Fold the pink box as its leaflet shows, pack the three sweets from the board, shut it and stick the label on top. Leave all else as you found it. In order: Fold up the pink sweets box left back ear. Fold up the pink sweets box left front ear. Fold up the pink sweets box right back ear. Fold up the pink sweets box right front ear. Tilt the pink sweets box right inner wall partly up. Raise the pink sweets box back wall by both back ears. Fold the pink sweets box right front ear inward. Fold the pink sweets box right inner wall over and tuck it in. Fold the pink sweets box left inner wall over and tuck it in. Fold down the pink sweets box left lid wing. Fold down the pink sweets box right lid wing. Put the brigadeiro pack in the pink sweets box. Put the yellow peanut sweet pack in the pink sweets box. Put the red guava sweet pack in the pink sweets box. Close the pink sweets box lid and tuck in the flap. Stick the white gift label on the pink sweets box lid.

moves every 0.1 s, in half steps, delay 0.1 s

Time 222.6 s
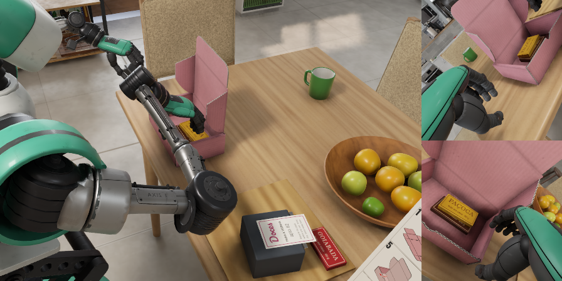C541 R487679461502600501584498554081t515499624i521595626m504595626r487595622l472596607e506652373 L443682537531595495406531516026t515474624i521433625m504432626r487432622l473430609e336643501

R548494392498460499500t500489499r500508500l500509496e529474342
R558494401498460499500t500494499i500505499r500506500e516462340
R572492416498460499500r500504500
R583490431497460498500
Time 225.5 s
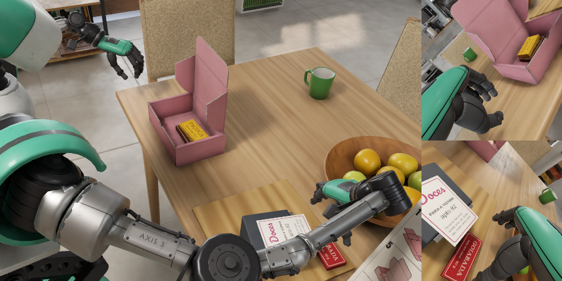C541 R573682396506600504463499593096t514479619i521611622m504613622r487611619l472606601e510636333 L443682537530595495406531516026t515474624i521433625m504432626r487432622l473430609e336643501

Rt500488489m500514489r500515488l498517485
Rt501495494m500509493
Rr500507494l499505494
hold
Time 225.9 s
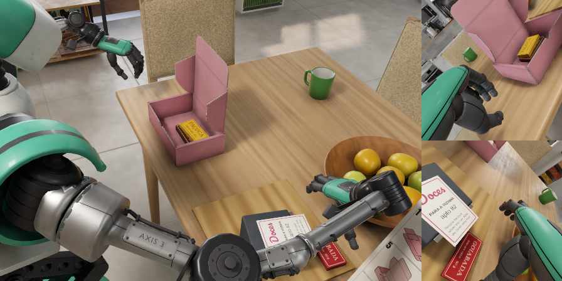C541 R573682396506600504463499593096t515464607i521630607m504630609r487628606l469624585e510636333 L443682537530595495406531516026t515474624i521433625m504432626r487432622l473430609e336643501

R501500496t500504504i500493505m500495504r500495504l501497504
R503504490t500510509i500488510m500489509r500488509l503492509
R506510485500502500500t500511509i500487510m500488510r500488510l503490511
R506516485500504500500t500510507i500494505m500489508r500490507l502491509
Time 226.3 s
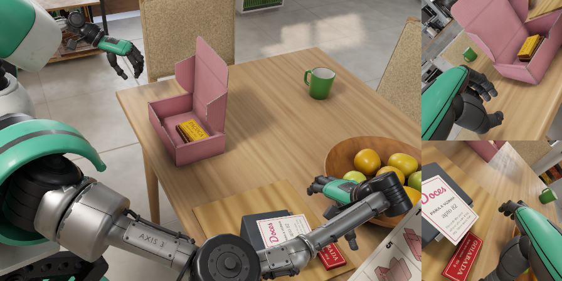C541 R574683395506600504463499593096t515470613i521622614m504623615r487622611l471620590e510636333 L443682537531595495406531516026t515474624i521433625m504432626r487432622l473430609e336643501

R503528490500504500500t500507504i500494504m500494504r500496503l500495505
R499546494r500497502l500497502
R498560499t500498500i500496502m500499500
R500564500t500493495i500499500
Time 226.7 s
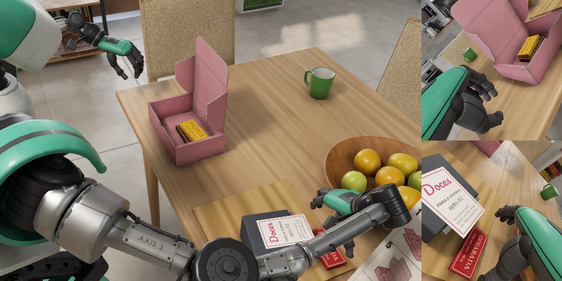C541 R574690393506600503465499594096t515479618i521614620m504615621r487615617l472611598e509639333 L443682537531595495406531516026t515474624i521433625m504432626r487432622l473430609e336643501

R500558500t500498499
R500552500500500500500t500505501i500499500l499503498
R500540500t500511505i500495502m500498501
R500522500t500501500i501500500m500500501e502500504
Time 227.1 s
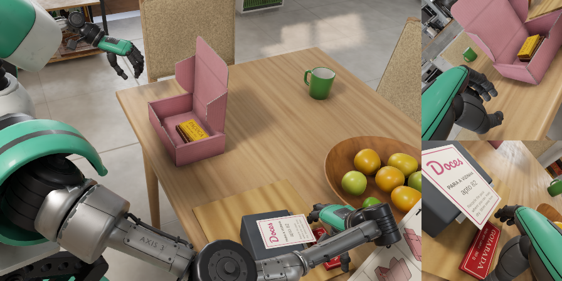C541 R574702393506600504465499594096t515479618i521613620m504614620r487615617l473610598e509643335 L443682537530595495406531516026t515474624i521433625m504432626r487432622l473430609e336643501

Rt500501500i500501500e501494498
Rt500497499i500503499m500501500
Rt500502502i500497502m500495503r500495503l500491506
Rt500507505i500491505m500489504r500490504l500487509
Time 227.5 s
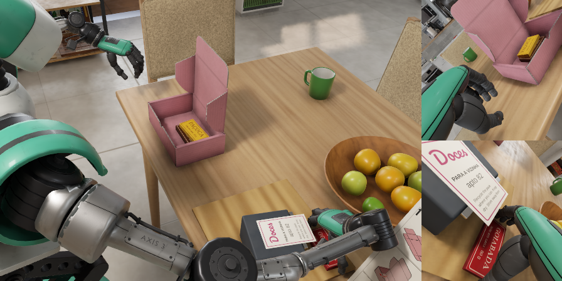C541 R574703393506600503465499594096t515480618i521613620m504614621r487615617l472612597e509642335 L443682537530595495406531516026t515474624i521433625m504432626r487432622l473430609e336643501

Rt500512505i500488505m500487503r500488504l500487508
Rt500513504i500487503m500488501r500489502
Rt500505502i500501500m500496501l500497502
Rt500508502i500501500m500499501r500499500l500502499
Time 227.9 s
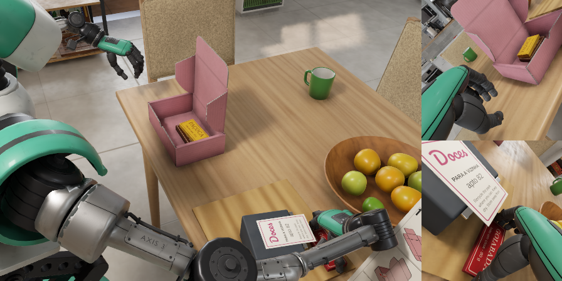C541 R574703393506600503465499594096t515485622i521603624m504602625r487602621l472597606e509643335 L443682537530595495406531516026t515474624i521433625m504432626r487432622l473430609e336643501

Rt499517504i500497501m500497501r500499500
Rt499524505i500489503m500494501r500497501
Ri500491503
Rt500527505i500487503m500490500l500499501
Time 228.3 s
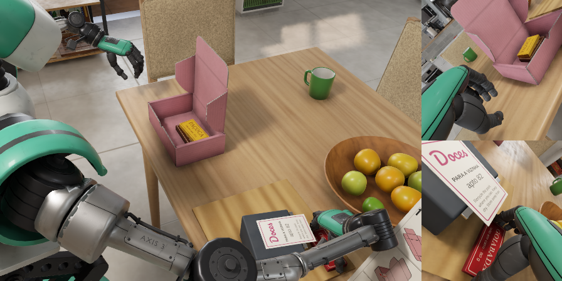C541 R574703393506600504465499594096t515487623i521605624m504603625r487602621l472598605e509642335 L443682537531595495406531516026t515474624i521433625m504432626r487432622l473430609e336643501

Rl500498501
Rt500526505
hold
R502490501
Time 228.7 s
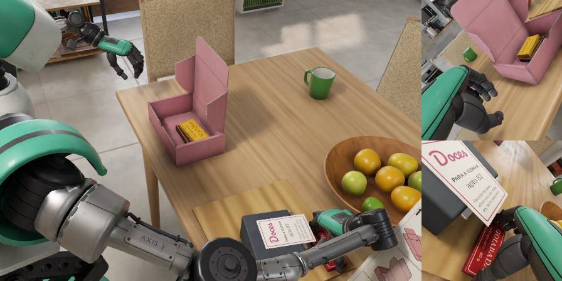C541 R574703393506600503465499594096t515487623i521603625m504602625r487602622l472597606e509642335 L443682537531595495406531516026t515474624i521433625m504432626r487432622l473430609e336643501

R507464505
R511434513
R507408527
R496404544501500498500
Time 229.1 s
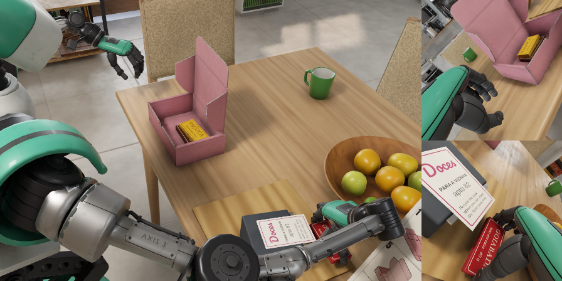C541 R576692396506600503465499594096t516487623i521604625m504602625r487602622l472596606e511639336 L443682537530595495406531516026t515474624i521433625m504432626r487432622l473430609e336643501

R476414561502502497500
R453436570501502496500
R432460575501500496500
R419480572502500497500e491496471
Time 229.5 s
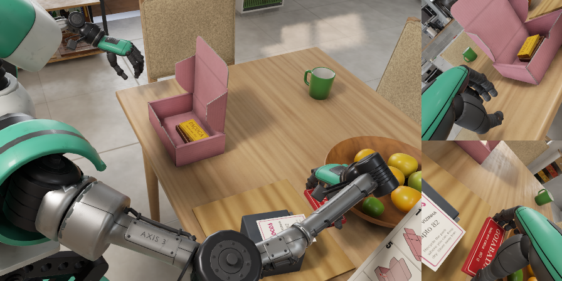C541 R567678409509600504466500594096t516487623i521604625m504602625r487602622l472596606e510637334 L443682537530595495406531516026t515474624i521433625m504432626r487432622l473430609e336643501

R409490566503500495500
R402494558t498526505i500489503r501497501
R397496552504500498500
R396496549504502498500
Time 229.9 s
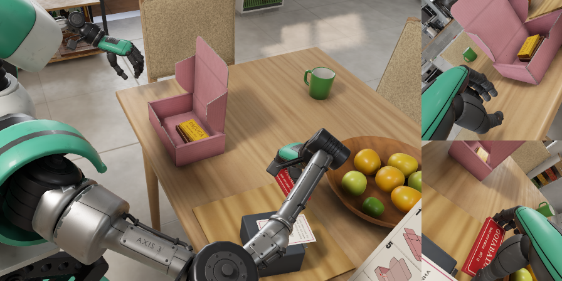C541 R551677420512599505466500594096t515487623i521604625m504603625r487603622l472596606e509636329 L443682537530595495406531516026t515474624i521433625m504432626r487432622l473430609e336643501

R396498546502502497500
R396498546502500497500
R394500542502500497500e500498497
R392498538502500497500e500498500
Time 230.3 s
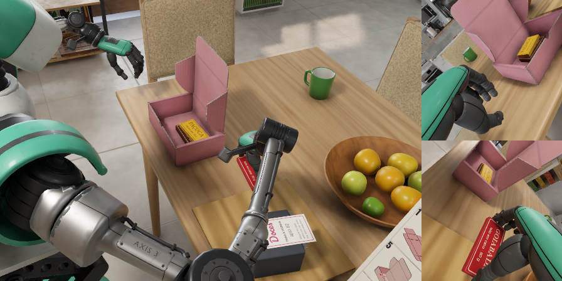C541 R527677431515599506467499594096t515487623i521604625m504603625r488603622l472596606e508636326 L443682537530595495406531516026t515474624i521433625m504432626r487432622l473430609e336643501

R391498533502500497500
R391500533502500497500
R393502537502500497500
R401500550
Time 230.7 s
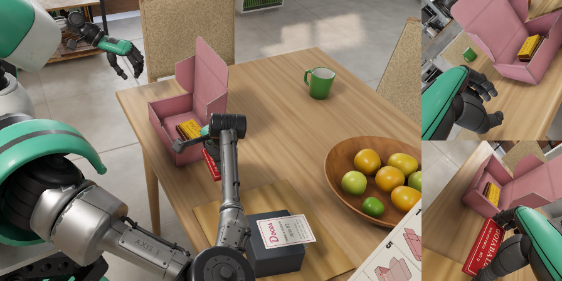C541 R505677438518598507467499595096t515487623i521604625m504603625r488603622l472596606e508638329 L443682537530595495406531516026t515474624i521433625m504432626r487432622l473430609e336643501

R415502567501500498500
R431502586t500525505m500490501r500497501
R449504599e512528614
R462506605e505520617
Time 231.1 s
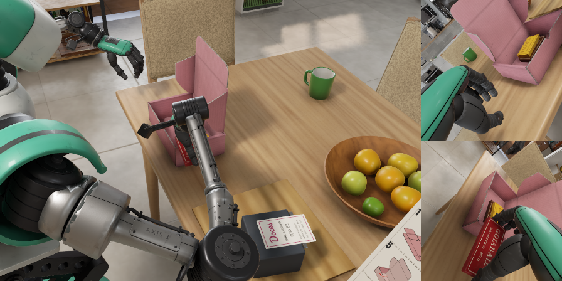C541 R490678454519598507467499595096t515487623i521604625m504603625r488603622l472596606e511645348 L443682537530595495406531516026t515474624i521433625m504432626r487432622l473430609e336643501

R472508608e497514615
R481510609
R494512611
R504516611
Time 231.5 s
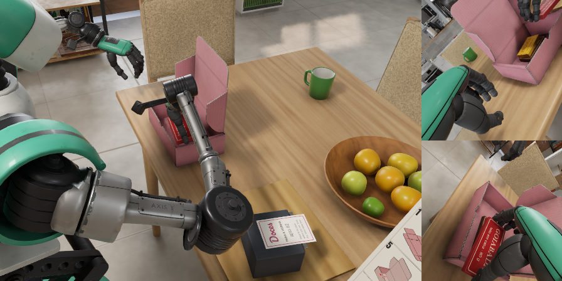C541 R486680476519598507467500595096t515487623i521604625m504603625r488603622l472596606e509648371 L443682537530595495406531516026t515474624i521433625m504432626r487432622l473430609e336643501

R517516610
R520516593
R515508552
hold
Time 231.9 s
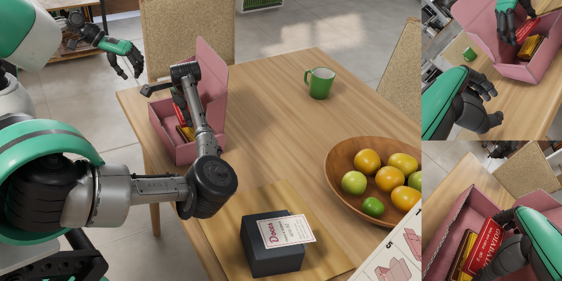C541 R488683494519598507467500595096t515487623i521604625m504603625r488603622l472596606e503647387 L443682537530595495406531516026t515474624i521433625m504432626r487432622l473430609e336643501

R506498499
hold
hold
R500500500t501525505i499489503r500498500
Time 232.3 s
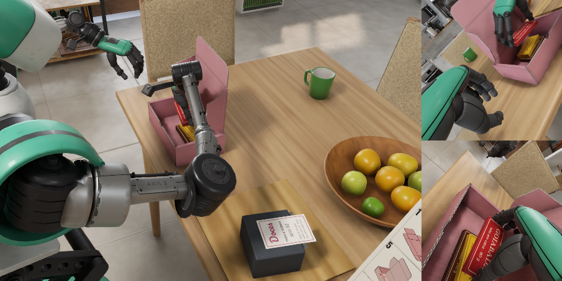C541 R489683494519598508467499595096t515487623i521604625m504603625r488603622l472596606e503647387 L443682537530595495406531516026t515474624i521433625m504432626r487432622l473430609e336643501

R500502500
R504522505
R509548511
R507556510
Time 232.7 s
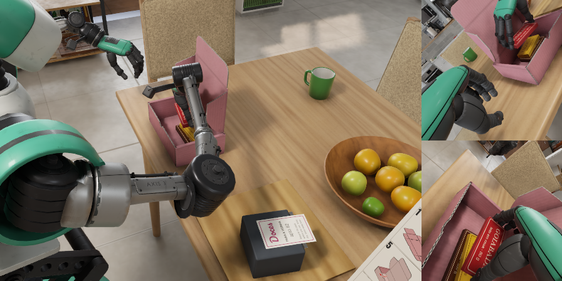C541 R489688496519598507467499595096t516488623i521605624m504603625r487603622l472596606e502649387 L443682537531595495406531516026t515474624i521433625m504432626r487432622l473430609e336643501

R505546506t498525504i500487503m500489500r500497501
R503534502
R500528500t498521505i500490503m500491501
R501518498t500509502i500497501m500497500r500499500
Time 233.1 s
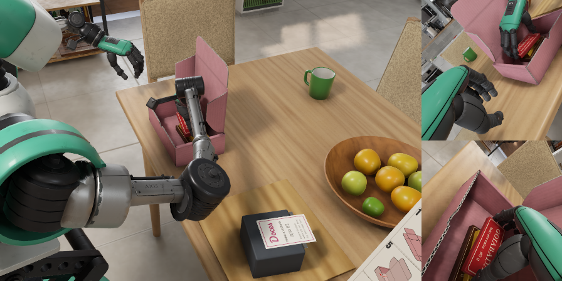C541 R490696497519598507467499595096t515487623i521604625m504602625r487603622l472596606e501652387 L443682537530595495406531516026t515474624i521433625m504432626r487432622l473430609e336643501

Rt501500500i500501500m500501500r500501500
Ri500502499m500502500r500502500l500501499
Rt501500501i500504498m500502500r500503500l500502499
Rt501499500i500506497m500503500r500503500l500503499
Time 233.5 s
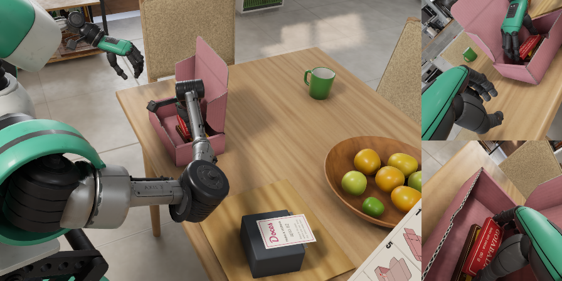C541 R490697497519598508467499595096t516485622i520606624m504605625r487605622l473596607e500652387 L443682537530595495406531516026t515474624i521433625m504432626r487432622l473430609e336643501

Rt501497498i500507496m500505498r500505498l499506497
Rt500496498i501508496m500506498r500506497l500505497
Rt499498498i501509495m500504498l500506496
Rt499500500i501505497l500507495
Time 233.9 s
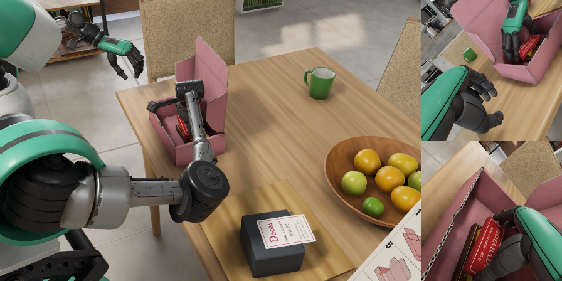C541 R490697496519598508467499595096t516481620i521610622m504610623r487610620l472601604e500653387 L443682537531595495406531516026t515474624i521433625m504432626r487432622l473430609e336643501

Ri500502499l499507496
hold
hold
Rt500501500
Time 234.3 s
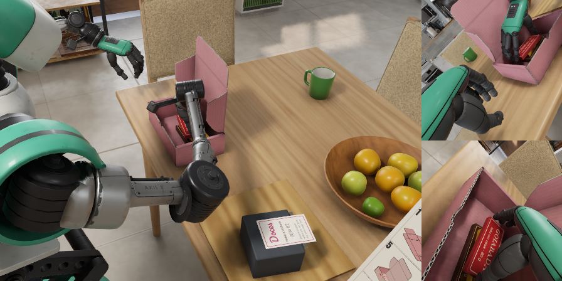C541 R490697496519598508467499595096t515482621i521610622m504611623r487612619l472609599e500652387 L443682537531595495406531516026t515474624i521433625m504432626r487432622l473430609e336643501

hold
hold
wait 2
R496466499500502500500t500505502i500492503m500496502r501496502l500494504
R492434497500506500500t500510504i500486503m500490503r501490503l501490506e514472500
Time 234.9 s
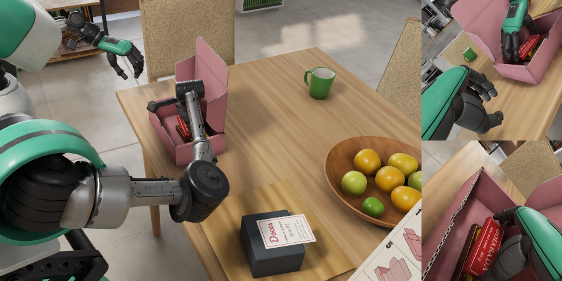C541 R490695496519598507468499595096t515484621i521608623m504610623r487611619l472608600e501652387 L443682537530595495406531516026t515474624i521433625m504432626r487432622l473430609e336643501

R491426496502518504500t500511503i500486502m500488502r500488502l501489506e514470500
R490442493501530506500t500510502i500489500m500489501r500490501l500492504
R490452493501538508500t500507500i500490499m500489500r500489500l500493503
R489456495503538507500i500489500m500488500r500488500l500494503
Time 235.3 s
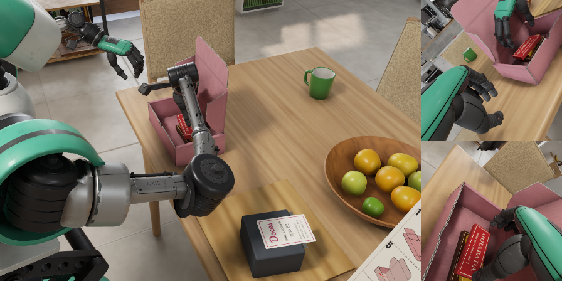C541 R488682495517598505486497599081t516497624i521590625m504595625r488597622l472596607e503647387 L443682537531595495406531516026t515474624i521433625m504432626r487432622l473430609e336643501

R491458496504538505500t499508500i500488500m500488500r500488500l500491503
R492456497507536505500t499512500i500488500m500488500r500488500l500487502
R495456497507536505500t500513500i500488500m500488500r500488500l500486501
R497456498507538505500t500512500i500490500m500488500r500488500l500490500
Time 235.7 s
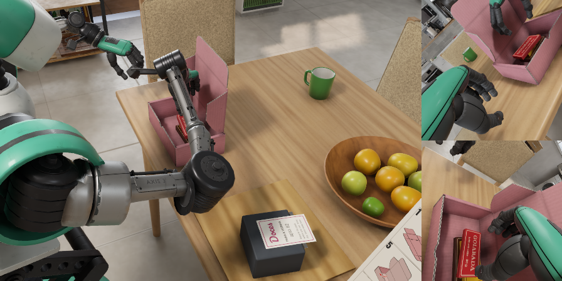C541 R487675494515599505509493599058t515506624i521577625m504582625r488583622l472583610e503647388 L443682537531595495406531516026t515474624i521433625m504432626r487432622l473430609e336643501

R497456498507538505500t500511500i500495500m500489500r500488500l500491499
R496456499509536504500t500511500i500497500m500495500r500495500l500497500
R498456499508536503500t500510500m500496500r500496500l500496500
R498454499507538505500t500503499i500496499e495482524
